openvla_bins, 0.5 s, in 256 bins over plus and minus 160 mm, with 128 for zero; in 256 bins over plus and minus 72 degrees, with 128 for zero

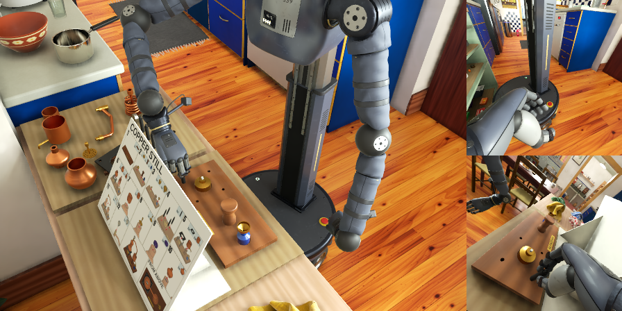R -154 47 1219, 6 74 67, 52 55 -65, 3, tips 15 36 123, 24 55 125, 6 52 125, -10 43 56, -22 42 51. L 407 247 1429, 55 36 75, 48 60 -64, 37, tips 15 -21 124, 21 -72 126, 4 -73 125, -13 -73 121, -28 -75 109. Base. Camera 1758, 0 -72 -70

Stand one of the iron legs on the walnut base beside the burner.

127 130 135 129 128 128 33 126 114 131 130 139 131 128 136 130 128 128 128 128 128 128 128 128 128 128 128 128 99 128 128 128 128 128 128 128 128 128 128 128 128 128 128 128 128 128 128
